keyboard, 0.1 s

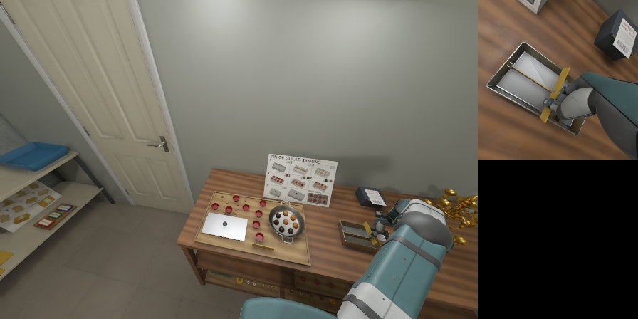R 682 806 374, -20 83 -52, 35 55 75, 0, tips 37 51 119, 21 47 121, 6 40 64. Base. Camera 890, 0 63 78, 100 0 0

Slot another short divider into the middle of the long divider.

-
